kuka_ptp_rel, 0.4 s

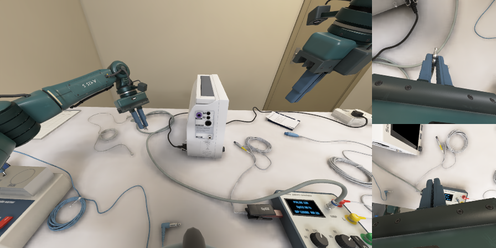R joints 134 55 -96 105 -66 98 32, 414 -236 307, 26 10 -96, 35 -94 0, 2. L joints 94 35 -84 64 -66 101 -93, 533 197 128, -24 -33 -91, -80 60 0, 11. Torso joints 228. Base. Camera 118 4 424, 82 4 -57, 5 -100 0

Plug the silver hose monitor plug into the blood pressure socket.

R: PTP_REL {A1 -7.67, A2 -12.73, A3 2.02, A4 -12.84, A5 -3.81, A6 -10.94, A7 -11.68}
R: GRIP(0.0)
L: PTP_REL {A1 8.96, A2 10.13, A3 -3.25, A4 26.66, A5 -4.10, A6 -7.86, A7 42.24}
L: GRIP(0.4)
